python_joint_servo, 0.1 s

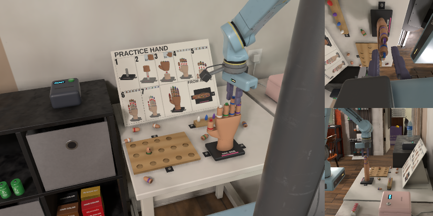R joints 28 11 25 124 -21 54 64, 429 -40 206, 0 -1 -100, -97 -23 0, 24. Torso joints 472. Base. Camera -216 359 608, 83 -23 -51, -28 -96 -3
arm.servo_j([0.490, 0.197, 0.437, 2.157, -0.372, 0.941, 1.116])
arm.gripper.move(0.024)
torso.move(0.472)
base.move(0.000, 0.000, 0.000)

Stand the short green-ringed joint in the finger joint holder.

arm.servo_j([0.509, 0.170, 0.452, 2.111, -0.372, 1.032, 0.984])
